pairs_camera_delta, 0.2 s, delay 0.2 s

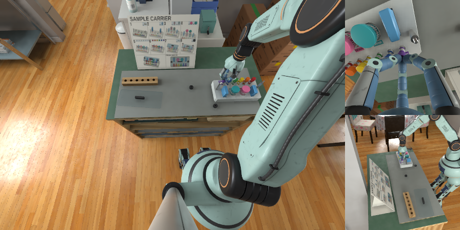R 317 -223 687, 1 36 93, -69 -67 26, 3, tips 0 -11 147, 8 5 146, -8 4 145. Base. Camera 1493, 0 -36 -93

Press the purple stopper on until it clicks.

position x=-3 y=-5 z=-14 rotation rx=-0.3 ry=+0.1 rz=+0.5 grip=+39 thumb thumb_x=+0 thumb_y=-16 thumb_z=-1 index index_x=+17 index_y=+10 index_z=+1 middle middle_x=-22 middle_y=+13 middle_z=+2 | base forward=+0 left=+0 turn_left=+0.0
